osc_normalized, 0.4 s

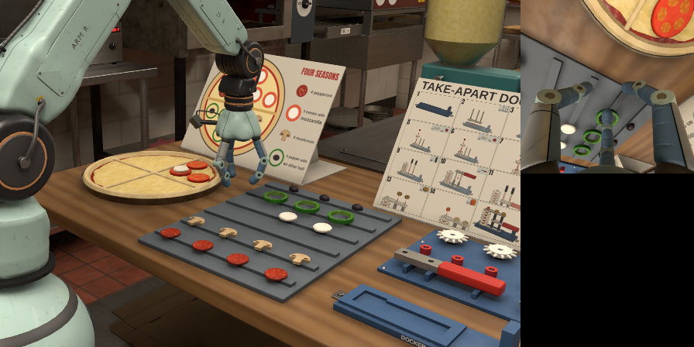R 507 43 61, 1 1 -100, 100 6 1, 50, tips 0 -33 146, 28 17 147, -29 16 147. Base. Camera -391 -812 500, 71 62 -33, 67 -74 3

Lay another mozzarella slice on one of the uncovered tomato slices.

[-0.039, -0.545, -0.015, 0.000, 0.000, 0.000, 0.30, 0.000, 0.000, 0.000, 0.000, 0.000, 0.000, 0.000, 0.000, 0.000, 0.000, 0.000, 0.000]
